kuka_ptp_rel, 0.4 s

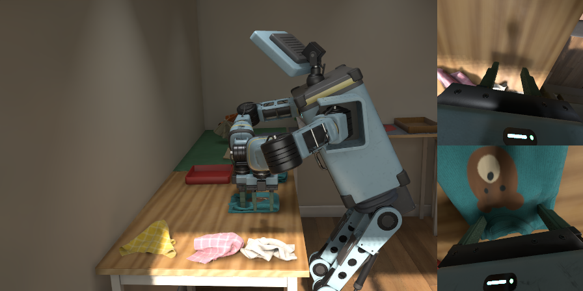R joints 109 11 -111 101 80 -69 -88, 402 1 803, 0 1 -100, -2 100 1, 109. L joints 108 61 -105 141 72 -80 -10, 312 234 862, -1 0 -100, -100 3 1, 47. Torso joints 430. Base. Camera 253 1685 1430, 14 -97 -22, -99 -13 -6

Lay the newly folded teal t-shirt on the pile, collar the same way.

R: PTP_REL {A1 0.33, A2 -0.02, A3 -0.76, A4 0.01, A5 0.30, A6 0.77, A7 1.20}
R: GRIP(109.5)
L: PTP_REL {A1 -0.29, A2 -0.07, A3 -0.21, A4 -0.20, A5 -0.24, A6 0.20, A7 -0.06}
SET_torso({t1 1.5})
